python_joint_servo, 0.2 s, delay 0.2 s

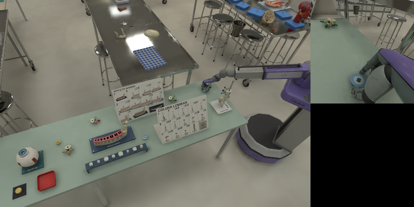R joints -25 76 204 21 -35 12, 738 406 15, -10 45 -89, 98 17 -3, 17, tips 16 20 122, 15 67 123, 6 36 87, -9 32 78, -18 32 71. Torso joints 606. Base. Camera 346 1793 1390, 37 -53 -76, -80 -60 3
arm.servo_j([-0.439, 1.324, 0.204, 0.360, -0.616, 0.218])
arm.gripper.move(0.017)
arm.move_thumb(0.016, 0.020, 0.122)
arm.move_index(0.015, 0.067, 0.123)
arm.move_middle(0.006, 0.036, 0.087)
arm.move_ring(-0.009, 0.032, 0.078)
arm.move_little(-0.018, 0.032, 0.071)
torso.move(0.606)
base.move(0.000, 0.000, 0.000)

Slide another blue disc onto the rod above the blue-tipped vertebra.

arm.gripper.move(0.001)
arm.move_thumb(0.016, 0.027, 0.120)
arm.move_index(0.016, 0.061, 0.121)
arm.move_middle(0.006, 0.035, 0.083)
arm.move_ring(-0.009, 0.031, 0.074)
arm.move_little(-0.017, 0.032, 0.068)
